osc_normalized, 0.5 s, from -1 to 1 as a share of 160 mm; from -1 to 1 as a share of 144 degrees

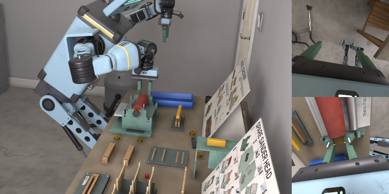R 378 -359 102, 1 0 -100, -100 0 -1, 33. L 386 281 211, 0 0 -100, 0 -100 0, 110. Base. Camera 631 -1960 752, -14 91 -38, 98 17 4

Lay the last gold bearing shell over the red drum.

[0.000, -0.001, 0.000, 0.004, 0.001, 0.000, 0.12, 0.000, 0.000, 0.000, 0.000, 0.000, 0.000, -1.00, 0.000, 0.000, 0.000]
